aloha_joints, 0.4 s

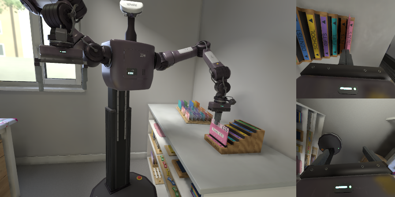R joints 18 135 -9 130 -68 41 127, 319 -383 1134, 0 0 -100, 0 -100 0, 110. L joints -51 125 24 105 -54 13 104, 442 370 916, 0 0 -100, -46 -89 0, 0. Torso joints 760. Base. Camera 856 -438 1198, -79 58 -19, 58 81 4
[-0.884, 2.179, 0.413, 1.836, -0.941, 0.218, 1.812, 0.00, 0.311, 2.364, -0.150, 2.269, -1.191, 0.708, 2.219, 1.00, 0.760, 0.000, 0.000, 0.000]

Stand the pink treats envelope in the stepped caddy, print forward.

[-0.977, 2.196, 0.417, 1.800, -0.871, 0.188, 1.812, 0.00, 0.312, 2.364, -0.151, 2.270, -1.191, 0.708, 2.219, 1.00, 0.760, 0.000, 0.000, 0.000]
